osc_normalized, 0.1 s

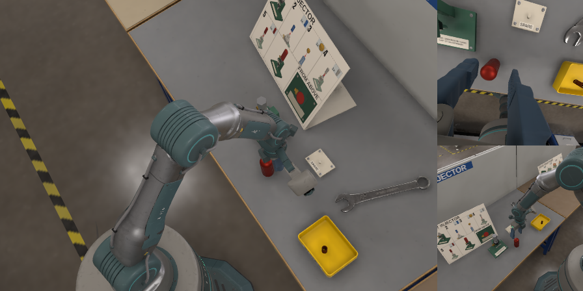R 481 206 123, 2 -2 -100, 15 -99 2, 58. Base. Camera 347 -415 1680, -1 43 -90, 94 -31 -16

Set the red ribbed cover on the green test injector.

[-0.030, 0.019, -0.034, 0.007, 0.002, 0.011, -0.29, 0.000, 0.000, 0.000]
